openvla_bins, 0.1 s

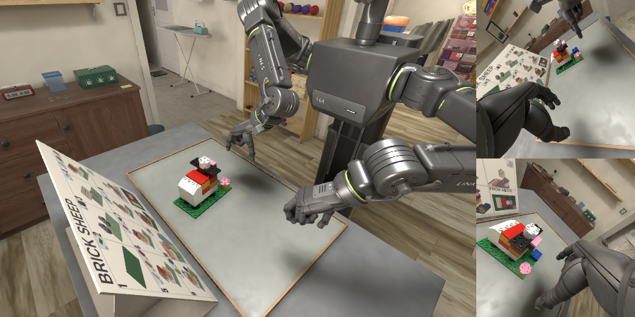R 5 -17 699, -5 83 55, -80 -37 48, 52, tips 12 -4 104, 12 83 106, 5 37 62, -8 34 55, -18 33 50. L 145 130 500, -1 81 59, 95 19 -25, 40, tips 12 -12 104, 20 -65 105, 5 -66 105, -8 -33 55, -18 -32 50. Base. Camera 535, 1 -81 -59

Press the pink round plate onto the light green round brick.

done
